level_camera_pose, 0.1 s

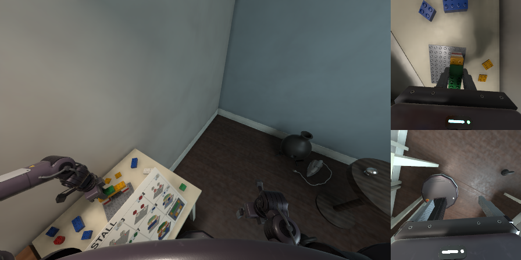R 248 689 117, 0 100 0, 100 0 2, 110. L -452 704 209, 0 100 0, -62 0 78, 30. Base. Camera 805, 0 75 67, 100 0 0
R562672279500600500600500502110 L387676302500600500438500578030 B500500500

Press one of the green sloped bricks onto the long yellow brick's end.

L387676302500600500438500578045
